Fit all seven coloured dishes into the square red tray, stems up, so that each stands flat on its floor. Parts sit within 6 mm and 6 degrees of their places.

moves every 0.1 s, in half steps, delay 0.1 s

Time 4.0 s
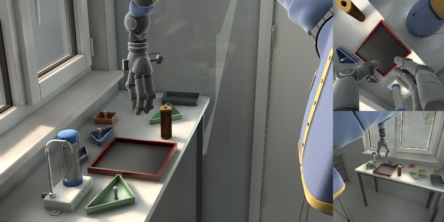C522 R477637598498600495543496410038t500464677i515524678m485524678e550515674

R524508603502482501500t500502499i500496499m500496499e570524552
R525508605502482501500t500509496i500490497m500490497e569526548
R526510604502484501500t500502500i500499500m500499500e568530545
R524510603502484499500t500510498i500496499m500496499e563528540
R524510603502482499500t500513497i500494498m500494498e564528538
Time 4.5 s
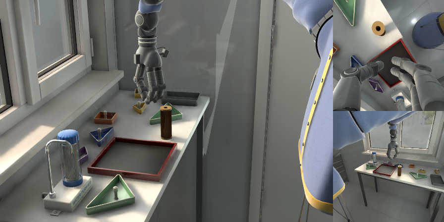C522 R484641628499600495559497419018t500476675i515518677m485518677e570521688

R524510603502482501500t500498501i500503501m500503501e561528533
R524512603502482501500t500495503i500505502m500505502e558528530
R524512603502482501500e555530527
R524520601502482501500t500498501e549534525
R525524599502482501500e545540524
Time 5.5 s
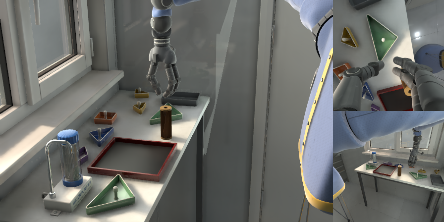C522 R496656682501600495582497443021t500477676i515522678m485522678e598541703

R517556570502482501500
R511550541502484501500
R505538512502484501500
R501520496502490501500e493516502
R502504494502496501500e499512502
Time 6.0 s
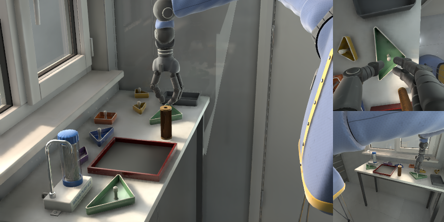C522 R499669695502600495590496457021t500477676i515522678m485522678e601550705

Re499510502
R501496498
hold
R501500498t500504500i500495500m500495500
R501514496t500505500
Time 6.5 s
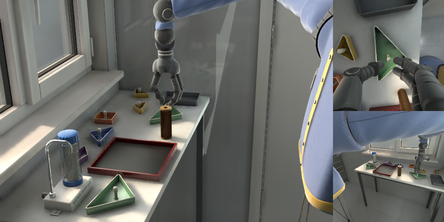C522 R499669695502600496590497457021t500477676i515522678m485522678e601552705

R502530494i500495500m500495500
R502532494t500505500i500494500m500494500e497524503
R501526496t500505500i500494500m500494500e499526504
Ri500494500m500494500e499518502
R501502498t500499500i500500499m500494499
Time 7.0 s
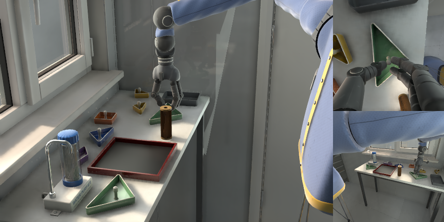C522 R499677694502600496590497457006t500485677i515514679m485513678e600556706

Rt500499500m500494500
Rt500504498i500496498m500498499
Rt500508497i500492498m500497498
Rt500511496i500489497m500496497
hold
hold
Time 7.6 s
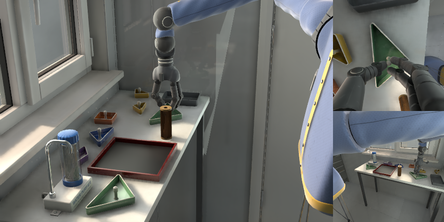C522 R499677694502600496590497457001t500486676i515514678m485506676e600556706

hold
Rt500508497
hold
hold
hold
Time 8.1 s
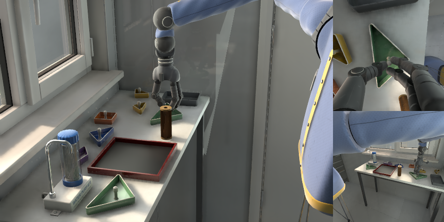C522 R499677694502600496590497457000t500487676i515514678m485504675e600556706

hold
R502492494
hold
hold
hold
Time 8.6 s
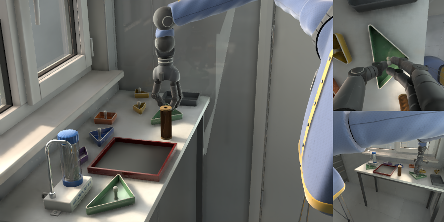C522 R499677694502600496590497457000t500487676i515514679m485504675e600556706

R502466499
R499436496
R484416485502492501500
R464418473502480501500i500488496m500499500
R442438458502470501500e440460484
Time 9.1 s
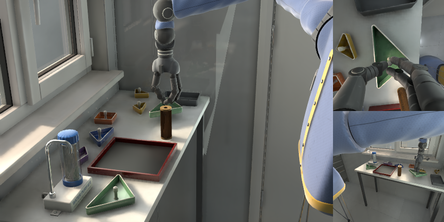C522 R499669693501600496590497458000t500488676i515514679m485504675e601554706

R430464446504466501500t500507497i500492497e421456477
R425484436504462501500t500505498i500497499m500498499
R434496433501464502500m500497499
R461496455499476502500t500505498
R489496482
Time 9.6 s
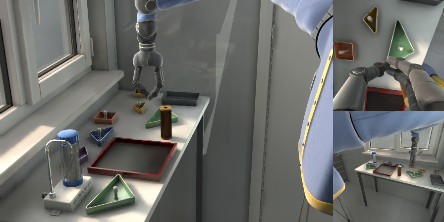C522 R481658679501600499599499488000t500492674i515505676m485505676e583544700

hold
R502496499500500500500
R513504506500508500500t500502499i500500499m500499500
R529518515498518499500t500494501i500508501m500508501
R550532527498524499500t500487502i500514502m500515502
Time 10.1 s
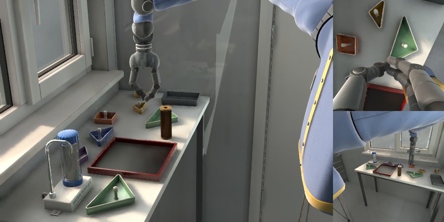C522 R479658678501600499600499491000t500492674i515505676m485505676e581544699

R565542536499524498500t500485502i500515502m500516502
R561540533499524498500
R545530524498524499500
R526514512498518499500
hold
